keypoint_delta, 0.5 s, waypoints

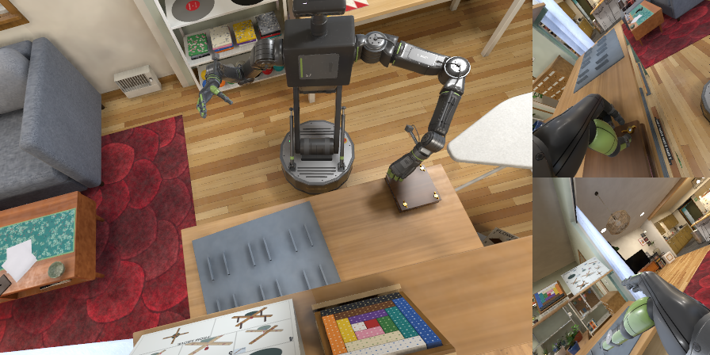R -336 1015 770, 56 8 -83, -77 -32 -55, 96, tips 15 -12 123, 21 106 124, 4 106 125, -13 107 122, -28 104 102. L 374 1296 558, 1 100 -1, 88 -1 47, 9, tips 15 -29 124, 15 -64 125, 6 -43 74, -10 -41 66, -22 -39 60. Base. Camera 2226, -12 91 40, 99 14 0

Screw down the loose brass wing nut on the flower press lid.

R500500500499500500499501500 L500499501483501519509501484t500500500i500500500m500500500r500500500l500500500
